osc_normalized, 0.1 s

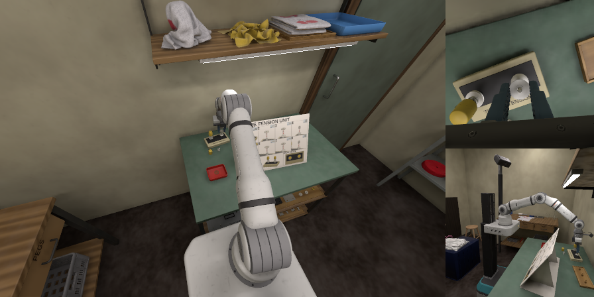R 780 -118 84, 12 -2 -99, -16 -99 0, 26. Base. Head -18 48. Camera -1 126 809, 64 -21 -74, -31 -95 0

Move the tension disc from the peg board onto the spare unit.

[0.000, 0.000, -0.013, 0.000, 0.000, 0.000, 1.00, 0.000, 0.000, 0.000, 0.000, 0.000]
